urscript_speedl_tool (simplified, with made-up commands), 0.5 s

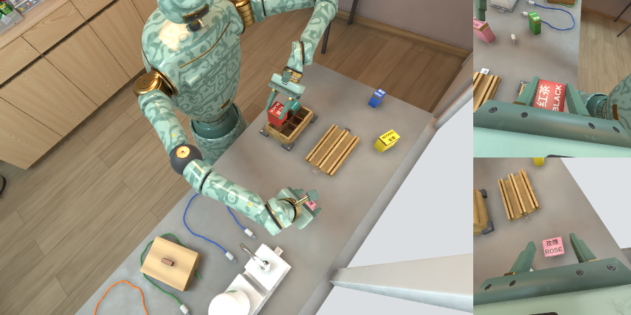R 98 771 209, 52 77 37, 59 -1 -81, 68. L 16 725 529, -47 69 -54, -76 0 65, 52. Base. Camera 870, -15 89 44, 99 17 0

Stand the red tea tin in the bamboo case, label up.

right: speedl(in_tool([-0.035, -0.006, 0.046, 0.02, 0.02, 0.00]), a=5)
right: rq_move(98)
left: speedl(in_tool([-0.030, 0.003, 0.027, 0.00, 0.00, 0.00]), a=5)
left: rq_move(154)
set_base([0.000, 0.000, 0.000])
